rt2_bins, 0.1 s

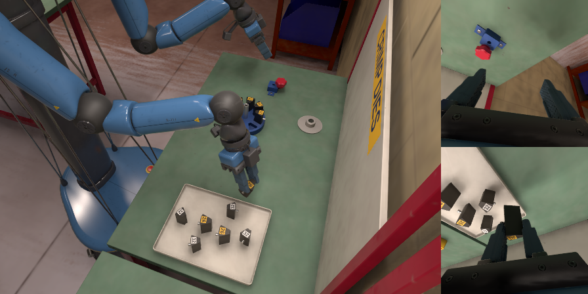R 648 -43 118, 36 -12 -92, 24 97 -3, 29. L 458 500 145, 42 32 -85, -60 80 0, 94. Camera 788 -462 800, -30 56 -78, 88 47 0

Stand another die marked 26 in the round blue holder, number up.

0 120 148 127 132 127 150 254 128 128 128 128 128 128 0
